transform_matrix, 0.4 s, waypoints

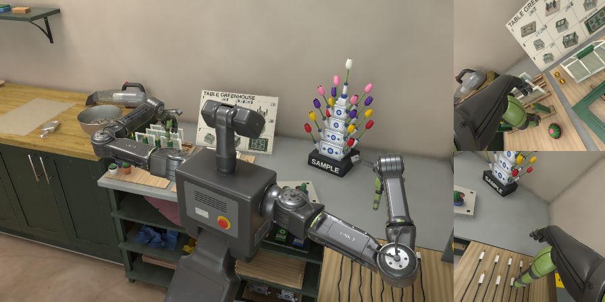R 332 -418 255, 0 0 -100, 100 0 0, 96, tips 15 -12 123, 21 106 124, 4 106 125, -13 107 122, -28 104 102. L 387 556 185, 1 0 -100, -95 -32 -1, 56, tips 15 -11 125, 23 -82 126, 6 -82 126, -10 -40 66, -21 -39 60. Base. Camera -782 -531 1065, 71 47 -53, 54 -84 -1
right matrix: 0.000 1.000 -0.001 0.332 1.000 0.000 -0.001 -0.418 -0.001 -0.001 -1.000 0.255; gripper: 0.096; thumb: 0.015 -0.012 0.123; index: 0.021 0.106 0.124; middle: 0.004 0.106 0.125; ring: -0.013 0.107 0.122; little: -0.028 0.104 0.102
left matrix: 0.325 -0.946 0.007 0.387 -0.946 -0.325 -0.002 0.556 0.004 -0.005 -1.000 0.185; gripper: 0.056; thumb: 0.015 -0.011 0.125; index: 0.023 -0.082 0.126; middle: 0.006 -0.082 0.126; ring: -0.010 -0.040 0.066; little: -0.021 -0.039 0.060
base: 0.000 0.000 0.000

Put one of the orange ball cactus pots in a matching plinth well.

right matrix: 0.000 1.000 -0.001 0.331 1.000 0.000 0.000 -0.417 0.000 -0.001 -1.000 0.255
left matrix: 0.412 -0.911 0.011 0.277 -0.911 -0.412 -0.002 0.653 0.006 -0.010 -1.000 0.191; thumb: 0.015 -0.010 0.124
